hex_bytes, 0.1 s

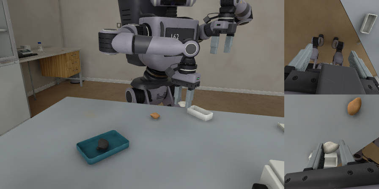R 166 265 651, -1 100 1, -73 -1 69, 38. L 359 81 839, 0 100 0, -82 0 -57, 94. Camera 332, 1 34 94, 100 -3 0

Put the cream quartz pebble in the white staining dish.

72C7A981A8047EB889FFF800800800800800800000
